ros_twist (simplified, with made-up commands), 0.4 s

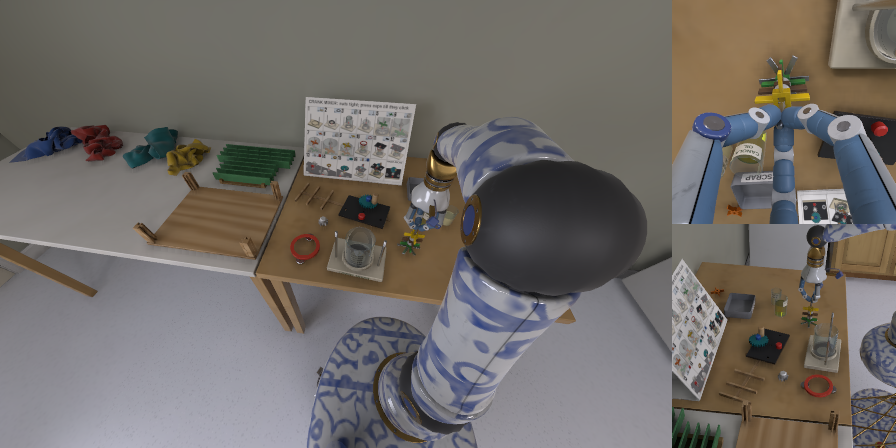R 438 -26 136, -1 0 -100, 61 80 -1, 2, tips 0 -12 145, 6 2 144, -7 4 144. Base. Camera 16 160 625, 63 7 -77, 11 -99 0

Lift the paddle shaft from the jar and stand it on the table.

twist: {linear: {x: 0.000, y: -0.002, z: -0.054}, angular: {x: -0.01, y: 0.01, z: -0.02}}
gripper: {position: 0.001}
thumb: {thumb_x: 0.000, thumb_y: 0.002, thumb_z: -0.002}
index: {index_x: 0.000, index_y: 0.003, index_z: 0.000}
middle: {middle_x: -0.002, middle_y: -0.001, middle_z: 0.002}
cmd_vel: {linear: {x: 0.000, y: 0.000}, angular: {z: 0.000}}
